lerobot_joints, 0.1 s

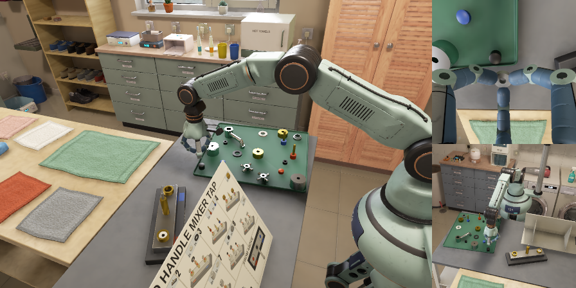R joints 5 54 57 1 64 -66, 654 -62 91, 0 0 -100, 49 87 0, 17, tips 0 -18 132, 15 7 131, -14 7 132. Torso joints 312. Base. Camera 262 685 738, 32 -75 -59, -93 -36 -5
{"j1.pos": 5.4, "j2.pos": 54.0, "j3.pos": 57.2, "j4.pos": 0.7, "j5.pos": 63.6, "j6.pos": -66.4, "grip.pos": 12, "thumb_x.pos": 0.0, "thumb_y.pos": -18.2, "thumb_z.pos": 132.3, "index_x.pos": 14.6, "index_y.pos": 7.2, "index_z.pos": 131.3, "middle_x.pos": -13.8, "middle_y.pos": 7.3, "middle_z.pos": 131.7, "t1.pos": 311.9, "forward.pos": 0.0, "left.pos": 0.0, "turn_left.pos": 0.0}

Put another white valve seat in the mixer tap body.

{"j1.pos": 0.6, "j2.pos": 55.3, "j3.pos": 54.1, "j4.pos": 0.7, "j5.pos": 65.1, "j6.pos": -66.6, "grip.pos": 2, "thumb_x.pos": 0.0, "thumb_y.pos": -12.9, "thumb_z.pos": 128.9, "index_x.pos": 7.7, "index_y.pos": 3.2, "index_z.pos": 126.8, "middle_x.pos": -7.4, "middle_y.pos": 2.3, "middle_z.pos": 126.9, "t1.pos": 311.9, "forward.pos": 0.0, "left.pos": 0.0, "turn_left.pos": 0.0}
